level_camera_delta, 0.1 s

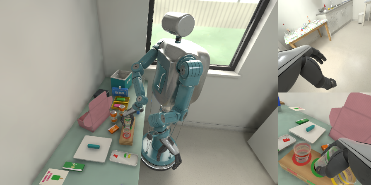R -54 754 655, 2 93 -38, -100 5 6, 31, tips 15 23 124, 21 68 125, 4 71 125. L 164 649 326, -18 93 -31, -91 -3 42, 64, tips 15 -7 124, 21 -87 125, 4 -86 125. Base. Camera 837, 2 57 82, 100 -4 0

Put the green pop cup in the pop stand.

R500510499500500500485t501509499i499495499m501494499 L500500500500500500501t500500500i500500500m500500500 B500500500
